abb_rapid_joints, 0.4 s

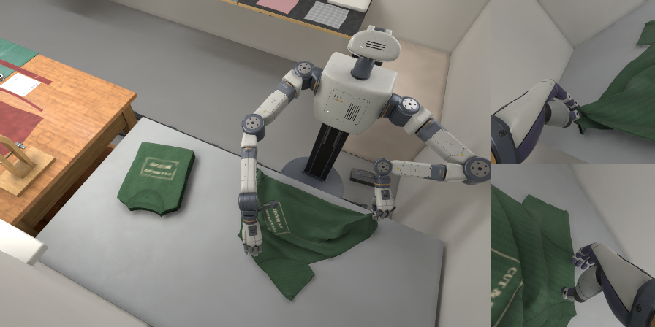R joints 76 18 -87 44 91 -44 -16, 752 -111 42, 0 0 -100, 79 62 0, 54, tips 15 12 124, 21 81 125, 4 81 125, -12 82 122, -28 84 109. L joints 83 67 -110 143 18 -97 113, 430 299 107, 22 14 -97, -82 -50 -26, 0, tips 16 -37 125, 21 -52 126, 9 -51 126, -13 -47 122, -28 -49 109. Torso joints 677. Base. Camera 1159 -1 1299, -50 -22 -84, -45 89 4
T_ROB_R: MoveAbsJ [75.8,17.9,-86.6,44.3,91.2,-43.9,-16.4], vmax, fine, tool0;
T_ROB_R: g_MoveTo 54.5;
T_ROB_R: Set_thumb [15.0,11.9,124.5];
T_ROB_R: Set_index [20.7,81.3,125.3];
T_ROB_R: Set_middle [4.4,81.5,125.4];
T_ROB_R: Set_ring [-12.2,81.7,121.8];
T_ROB_R: Set_little [-27.7,83.9,109.3];
T_ROB_L: MoveAbsJ [82.7,67.3,-110.4,143.0,18.1,-97.4,113.4], vmax, fine, tool0;
T_ROB_L: g_MoveTo 0.0;
T_ROB_L: Set_thumb [16.3,-37.4,125.2];
T_ROB_L: Set_index [21.1,-51.6,126.0];
T_ROB_L: Set_middle [8.6,-51.4,126.0];
T_ROB_L: Set_ring [-12.6,-46.9,121.5];
T_ROB_L: Set_little [-27.9,-49.2,109.1];
Set_torso [677.3];
Set_base [0.0,0.0,0.0];

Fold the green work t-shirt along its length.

T_ROB_R: MoveAbsJ [74.6,16.9,-86.0,42.2,91.3,-43.1,-18.0], vmax, fine, tool0;
T_ROB_R: g_MoveTo 54.3;
T_ROB_R: Set_thumb [14.7,11.8,124.5];
T_ROB_R: Set_index [20.8,81.5,125.5];
T_ROB_R: Set_middle [4.5,81.2,125.4];
T_ROB_R: Set_ring [-12.1,81.9,121.6];
T_ROB_R: Set_little [-27.1,83.4,109.1];
T_ROB_L: Set_thumb [21.2,-80.7,100.4];
T_ROB_L: Set_index [18.5,-25.5,113.3];
T_ROB_L: Set_middle [4.7,-37.9,118.4];
T_ROB_L: Set_ring [-12.6,-46.9,121.1];
Set_base [-0.1,0.1,0.0];
